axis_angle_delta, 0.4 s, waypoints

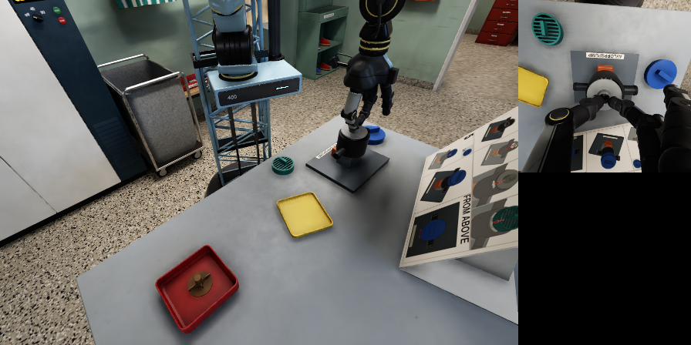R 566 211 157, -2 3 -100, -40 91 3, 6, tips 0 -13 176, 30 106 171, 0 16 178, -30 101 173. Camera 1043 -196 505, -72 18 -67, 30 95 -6

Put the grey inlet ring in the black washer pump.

position: 0.6 0.6 -0.1; rotation: -0.40 0.91 0.04 13.6; gripper: 0.0; thumb: 0.0 0.4 -0.2; index: 0.0 0.0 0.0; middle: 0.0 -0.7 -0.2; ring: 0.0 0.0 0.0
